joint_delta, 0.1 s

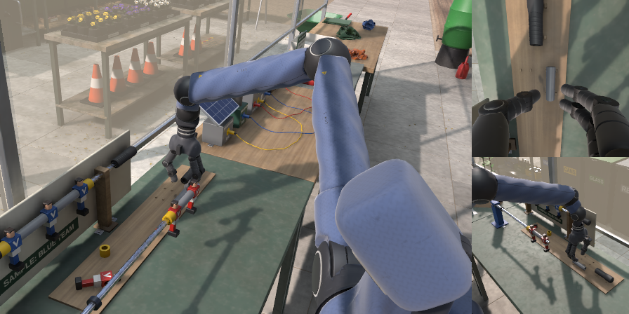R joints 0 120 -29 91 -57 29 -68, 491 -912 913, 3 0 -100, -94 33 -3, 36, tips 0 -30 176, 15 28 178, -15 28 178. Torso joints 563. Base. Camera 309 392 1739, 0 -88 -48, -99 -6 10

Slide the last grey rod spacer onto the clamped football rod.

R466490533478471502460499t500500500i500500500m500501500
